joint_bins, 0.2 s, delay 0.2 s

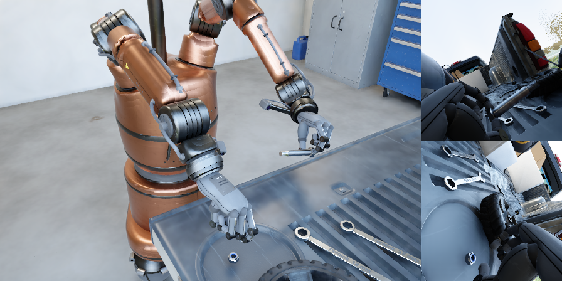R joints 15 66 9 44 -34 22 -12, 754 -294 878, 18 -18 -97, 97 19 14, 15, tips 14 20 91, 14 59 91, 5 37 63, -8 34 56. L joints -32 73 -42 81 -24 -49 59, 705 -38 917, 48 -54 -69, -80 6 -60, 6, tips 14 -26 90, 15 -52 91, 5 -38 52, -8 -36 47. Torso joints 68. Camera 1070 -562 1326, -69 50 -52, 59 81 -1

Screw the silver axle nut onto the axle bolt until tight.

128 128 128 129 128 128 128 47 128 128 128 128 128 128 128 128 128 128 128 128 148 139 137 103 125 96 136 0 128 128 128 128 128 128 128 128 128 128 128 128 128
